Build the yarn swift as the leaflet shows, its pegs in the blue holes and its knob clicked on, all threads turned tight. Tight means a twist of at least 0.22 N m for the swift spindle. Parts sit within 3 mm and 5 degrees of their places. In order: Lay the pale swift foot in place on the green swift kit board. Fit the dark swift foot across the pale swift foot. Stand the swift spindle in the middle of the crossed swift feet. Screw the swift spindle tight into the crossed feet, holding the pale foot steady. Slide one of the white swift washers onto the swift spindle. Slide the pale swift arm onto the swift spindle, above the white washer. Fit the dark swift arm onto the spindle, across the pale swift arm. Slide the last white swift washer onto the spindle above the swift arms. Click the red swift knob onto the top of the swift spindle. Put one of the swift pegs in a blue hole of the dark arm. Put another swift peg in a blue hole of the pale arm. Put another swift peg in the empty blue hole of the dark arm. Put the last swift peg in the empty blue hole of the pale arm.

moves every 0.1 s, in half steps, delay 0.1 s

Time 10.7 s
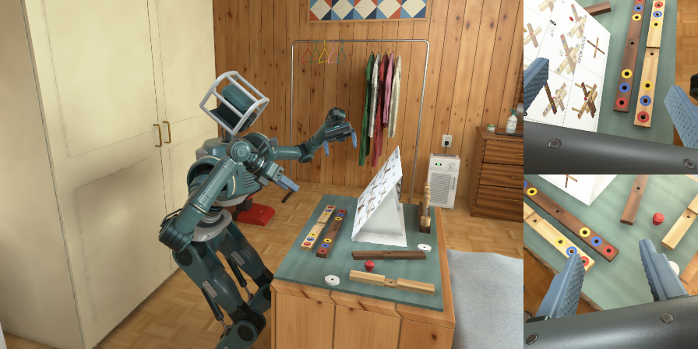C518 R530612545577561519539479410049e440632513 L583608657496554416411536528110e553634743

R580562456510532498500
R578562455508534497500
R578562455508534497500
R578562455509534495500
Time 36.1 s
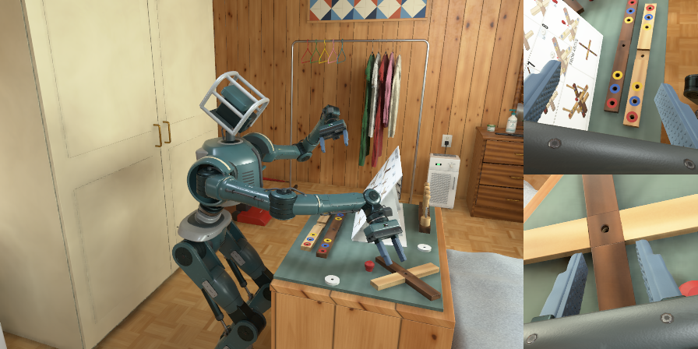C518 R604660527532571437411499454047e516620541 L571604662496554416411536527076e549632748

R426464494497476497500 L414466533500500500461
R410464492497472497500 L410466533
R404464491497470497500 L410466533
R404464491497468497500 L410466533
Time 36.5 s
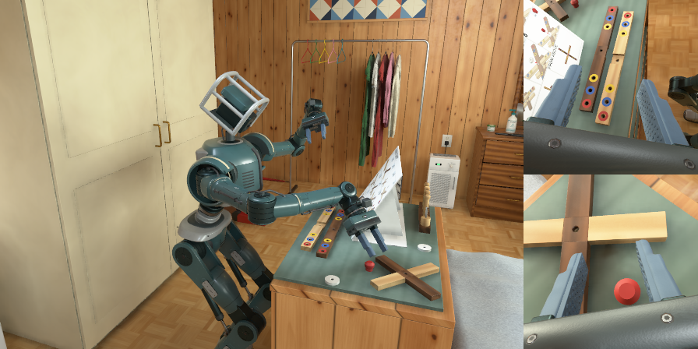C518 R584652525548567444423501436047e495616522 L551596669496554416411536527042e540626757

R405464492497468497500 L412468532
R403462493497470497500e372490454 L419470531
R403462493498470495500e365492466 L430474526
R405464494498468495500e358496480 L450480520e491490507
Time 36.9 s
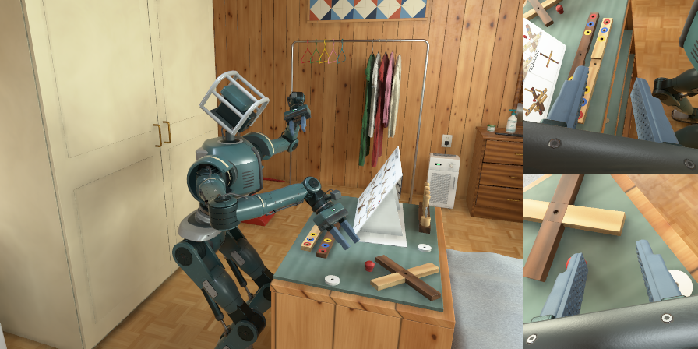C518 R563643524563563455441502420047e468614511 L534590674496554416411536527042e534623761

R403464493497468497500 L468488513
R403462493497468497500 L484494506
R405462494497468497500 L495496502
R409464494498470495500
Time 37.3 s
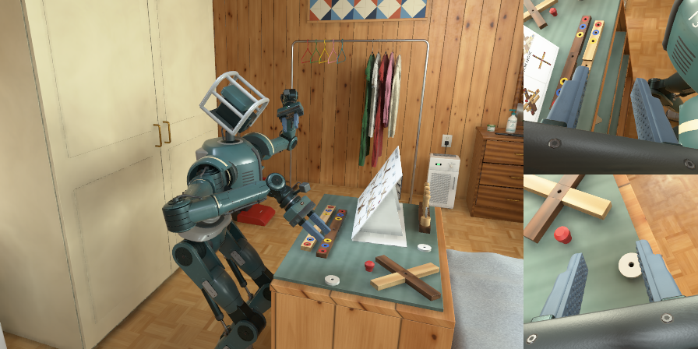C518 R541635522574560470462501408047e436616512 L531588676496554416411536527042e533622762

R422468495498474495500 L500500500
R442476497497480497500
R464484498498488499500
R481492498500494500500
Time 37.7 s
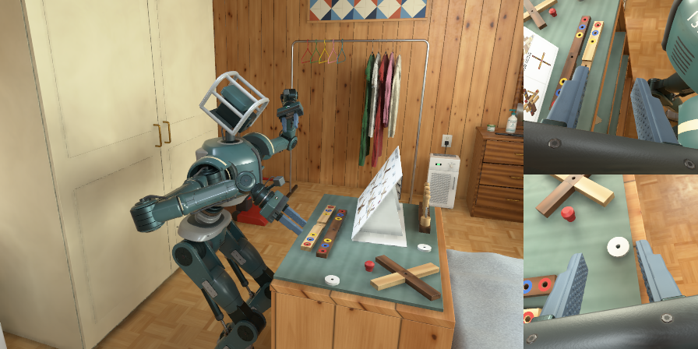C518 R530630521579558478473499404047e417620520 L531588676496554416411536527042e533622762

hold
hold
hold
B499502500
B496508500
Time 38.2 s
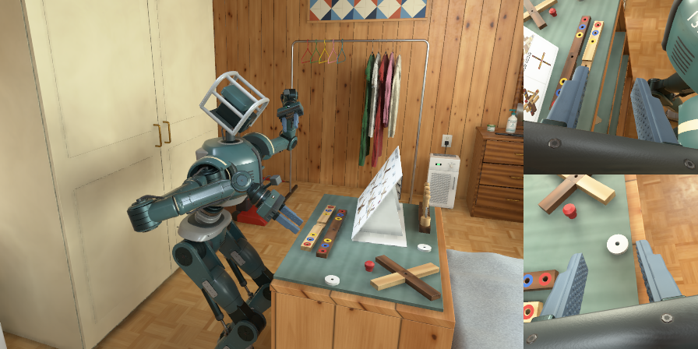C518 R530630521579558479474500403047e416620521 L531588676496554416411536527042e533622762

B493516500
B489524500
B487528500
B487529500
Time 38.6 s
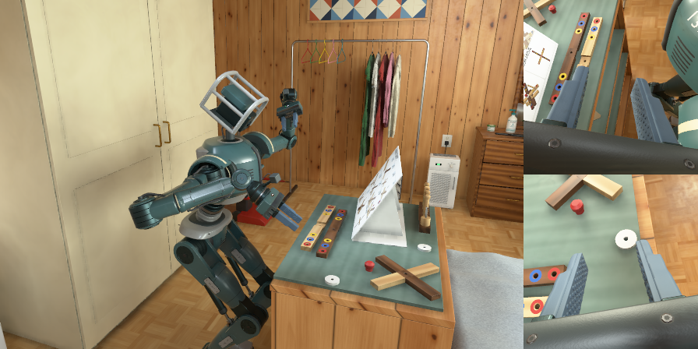C518 R529630532579558479474500403047e415620531 L530588686496554416411536527042e532622773

B488528500
B489524500
B492517500
B496508500
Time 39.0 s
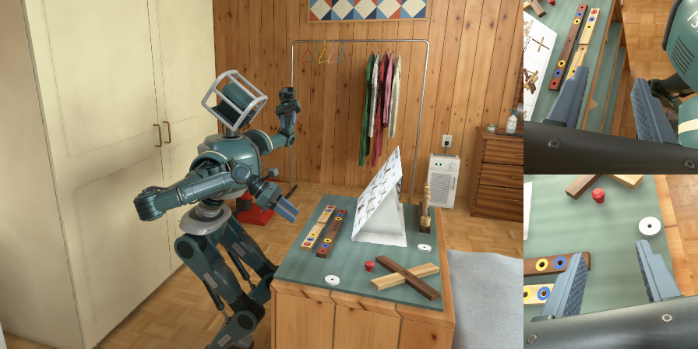C518 R528630543579558478474500403047e414620543 L529588697496554416411536527042e531622784

B499502499
B500501498
L500500500 B499502497
B498504495
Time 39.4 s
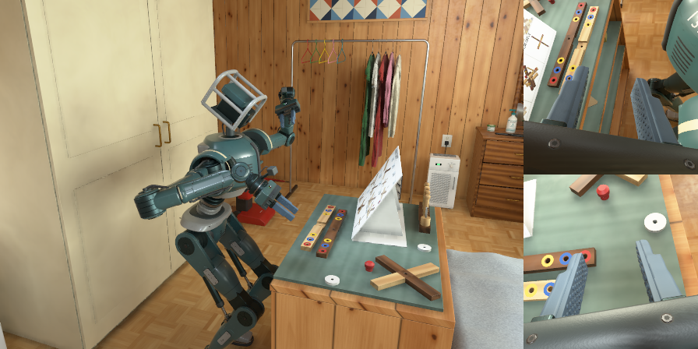C518 R527630544579558478474500404047e413620544 L529588698495554416411536528042e532622785

B498506493
B498508491
B497509489
B496510487
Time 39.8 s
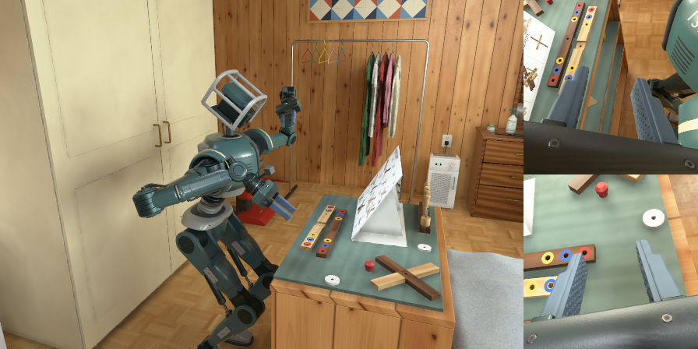C518 R525630545578558477471500404047e410620548 L530588700494554416411536530042e535622786

B496512486
B496513485
B495514483
B494515481
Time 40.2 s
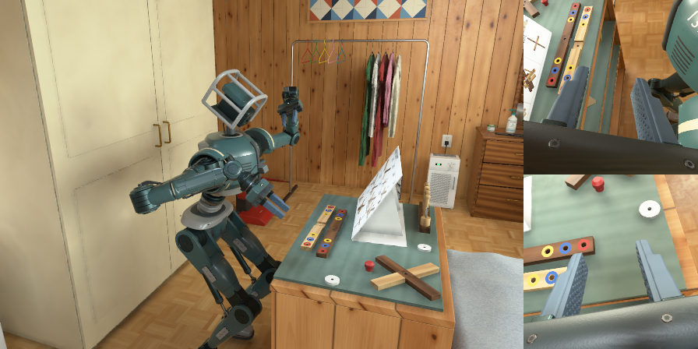C518 R519630548577558473467500406047e404620557 L532588702490554417413536534042e541622788

B494517479
B494519478
B494520476
B493521475
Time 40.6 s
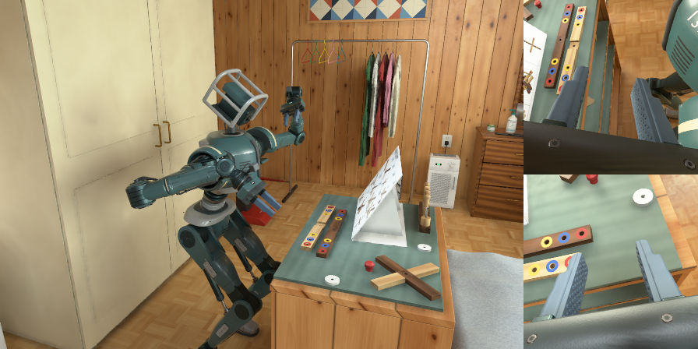C518 R511630553575558468461500408047e397620570 L534588706484554417415536539042e549622791

B493522473
B493523472
B492524470
B491525469
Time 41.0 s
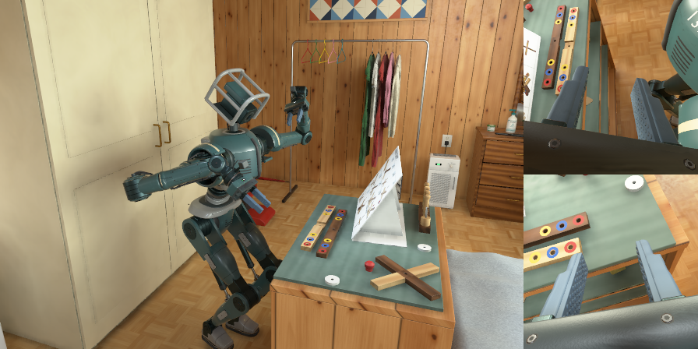C518 R502630559572558462453500412047e389620586 L537588710477554419419536546042e560622794

B491526468
B491528466
B491530464
B491530464
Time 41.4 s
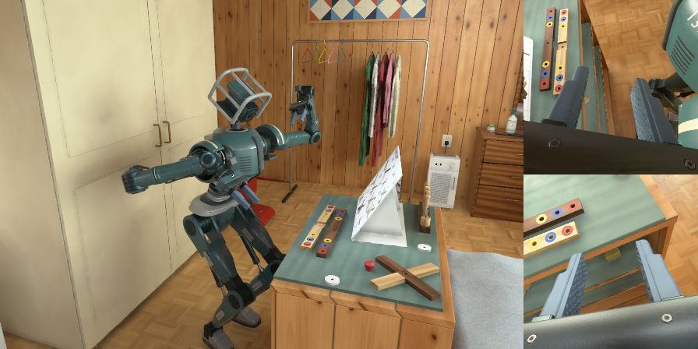C518 R490630569567558454443500418047e382620607 L542588715468554422425536556042e573622796

B490531462
B490532461
B489533460
B489534459
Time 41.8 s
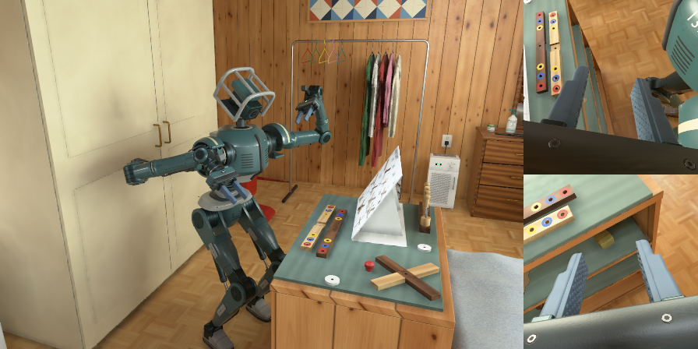C518 R480630580562558447435500424047e376620631 L547588719460554426431536563042e588622796

B489534458
B489535457
B489536456
B489537456
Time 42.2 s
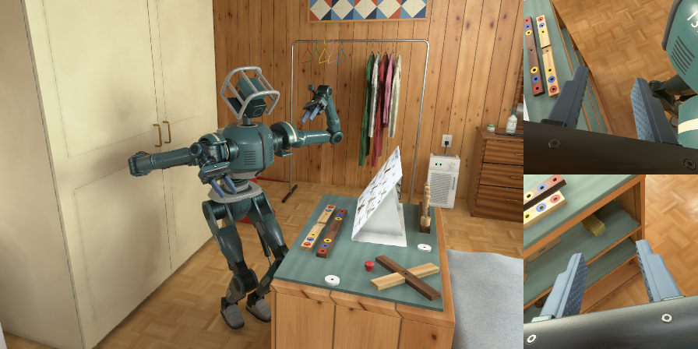C518 R468630596554558438425500434047e373620659 L555588724450554433441536572042e605622794

B488538455
B488538454
B488538453
B488539453
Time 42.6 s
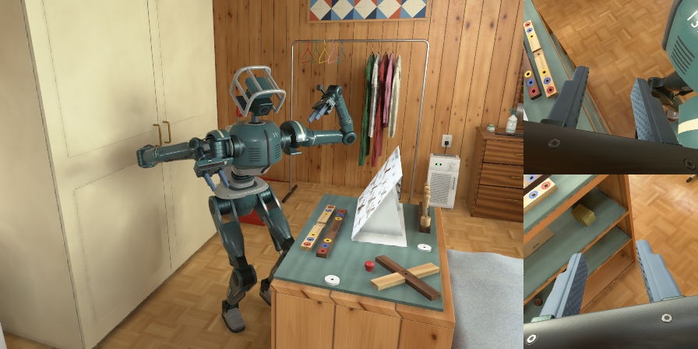C518 R459630613544558431416500446047e374620689 L563588727441554440452536580042e623622790

B488540452
B488540452
B488540451
B487540451
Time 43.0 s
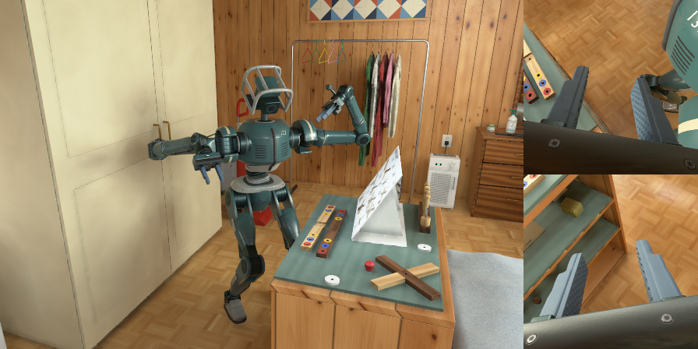C518 R452630632534558426409500459047e379620720 L573588729433554450464536586042e640622783

B487541451
B487541450
B488541450
B488541450
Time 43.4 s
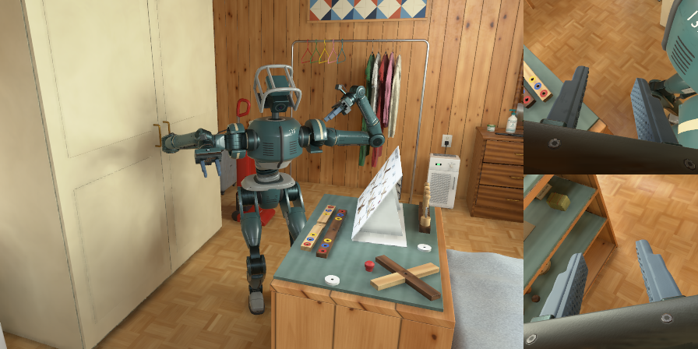C518 R449630650523558422404500471047e390620751 L581588731426554459476536590042e657622773

B487541450
B487541450
B487541451
B488542450
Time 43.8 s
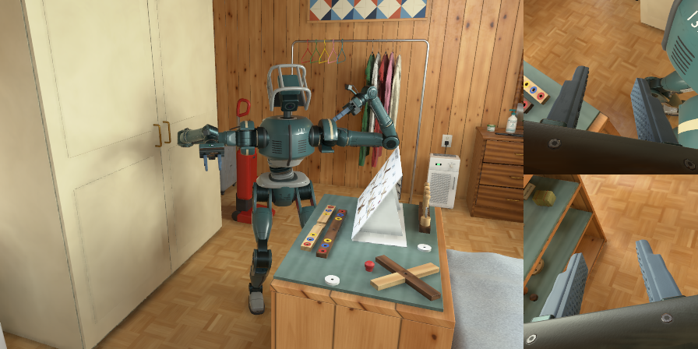C518 R448630674510558419401500488047e405620780 L592588730421554473492536593042e673622761

B488542450
B487540451
B487540451
B488540451
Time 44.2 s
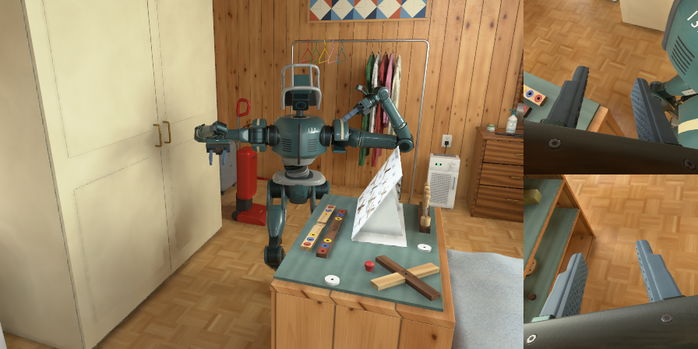C518 R450630695497558418400500504047e424620806 L601588728417554485507536593042e686622746

B488540451
R501500498 B488539452
B488539453
B488539454
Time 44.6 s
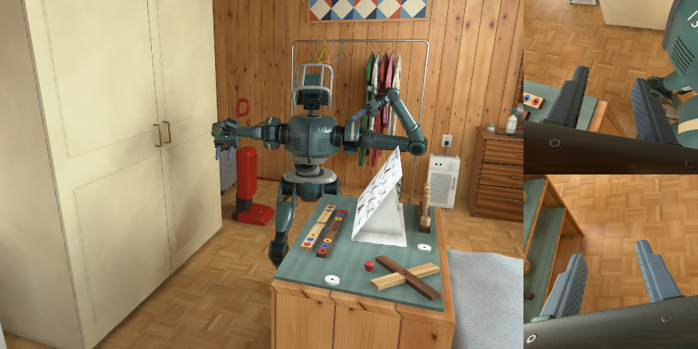C518 R455630712486558419401500517047e446620828 L609588725416554496519536592042e696622730

B488538454
B488537455
B489536456
B489536456
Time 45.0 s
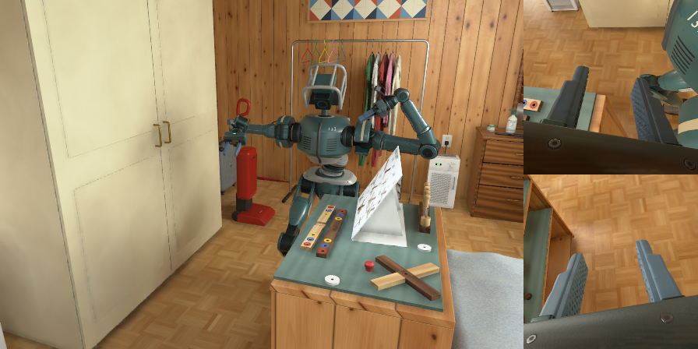C518 R463630732474558423405500532047e470620845 L618588721416554509533536587042e704622714

B489536457
B489535458
B489533459
B489532460
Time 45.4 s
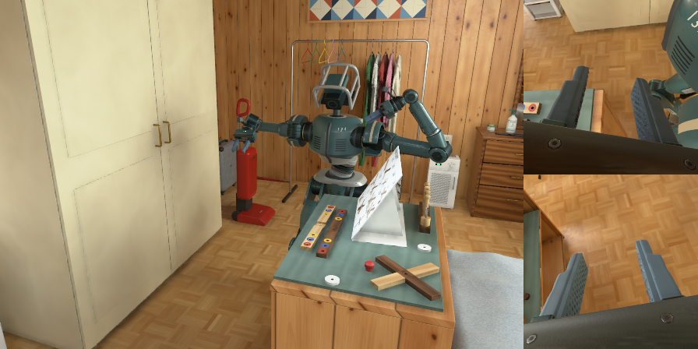C518 R471630745465558426410500543047e494620859 L624588716418554519543536583042e709622698

B490532462
B490531462
B491530464
B491529465
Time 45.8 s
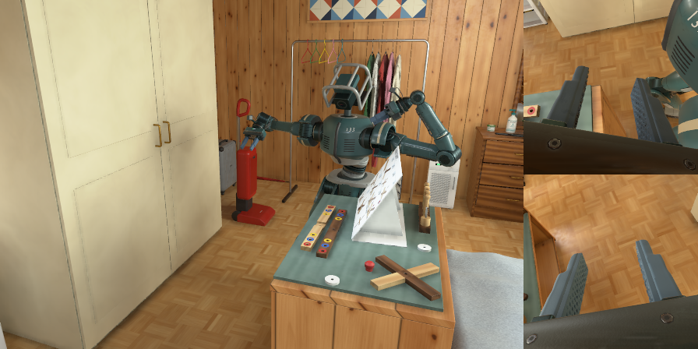C518 R481630758457558431415500553047e516620868 L629588711421554528552536578042e711622683

B491528466
B491527467
B492525469
B492524471
